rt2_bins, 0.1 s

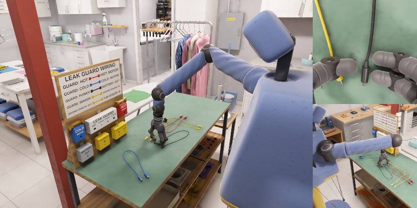R 726 -216 3, 9 -2 -100, -97 23 -9, 19, tips 0 -22 159, 15 20 159, -15 20 159. Base. Camera -22 801 843, 54 -74 -40, -81 -58 -2

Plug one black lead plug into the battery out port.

0 128 128 128 128 128 128 235 128 130 128 128 126 128 128 126 128 128 128 128
